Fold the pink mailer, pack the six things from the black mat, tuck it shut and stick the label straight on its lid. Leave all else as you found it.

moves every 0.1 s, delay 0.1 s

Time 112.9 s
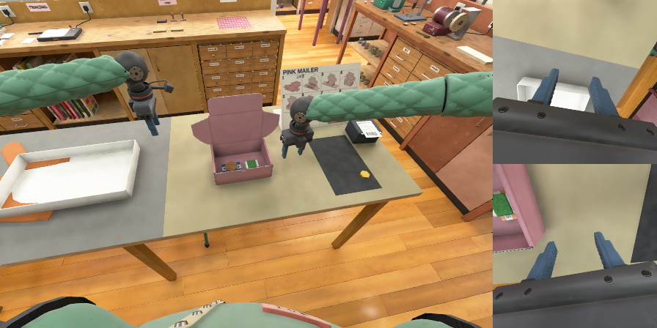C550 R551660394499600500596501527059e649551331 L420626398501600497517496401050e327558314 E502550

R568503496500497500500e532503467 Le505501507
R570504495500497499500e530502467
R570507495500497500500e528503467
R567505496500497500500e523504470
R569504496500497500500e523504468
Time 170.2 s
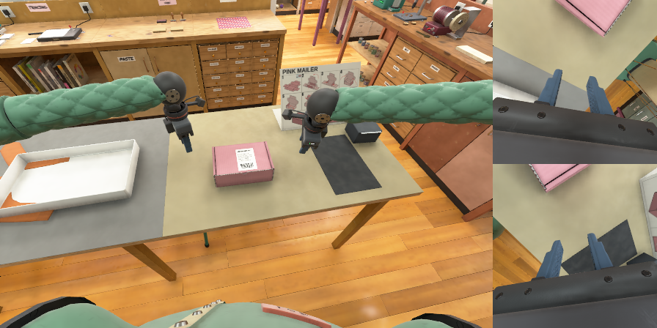C550 R550633382499596528514473595040e663549316 L449632382501600497546497411040e336571325 E502550

hold
hold
hold
hold
hold
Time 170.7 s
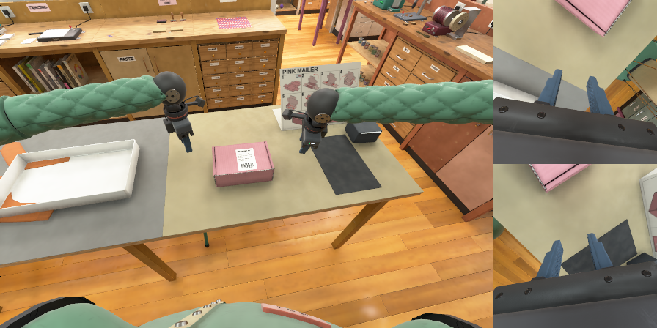C550 R550633382499596528514473595040e663549316 L449632382501600497546497411040e336571325 E502550

done
